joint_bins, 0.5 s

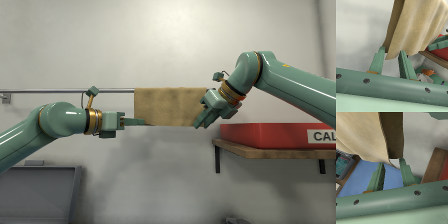R joints 151 17 -74 45 -112 93 -26, 771 -109 387, 66 44 -61, 55 -83 0, 31. L joints 128 33 -57 78 -105 46 -8, 775 101 393, 71 -71 0, -71 -71 1, 29. Torso joints 38. Base. Head 0 -6. Camera 316 0 381, 100 0 10, 0 -100 0

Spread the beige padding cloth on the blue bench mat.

128 128 128 135 127 127 135 102 128 129 127 133 124 127 135 88 128 128 128 128 128 128
